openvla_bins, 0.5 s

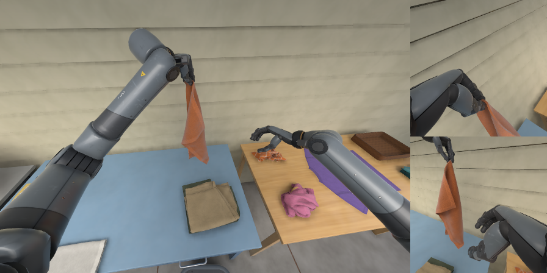R 225 31 587, -61 54 58, -24 -83 51, 44, tips 17 17 124, 26 77 125, 6 77 125, -15 77 121. L -58 -230 554, 26 44 86, -21 89 -39, 0, tips 15 -36 124, 24 -50 125, 6 -50 125, -13 -48 121. Base. Head 0 43. Camera 1687, 0 -73 -68

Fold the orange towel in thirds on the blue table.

128 128 128 128 128 128 116 128 128 128 128 128 128 128 128 128 128 128 128 128 128 128 128 128 128 0 128 128 128 128 128 128 128 128 128 128 128 128 128 128 128 128 128
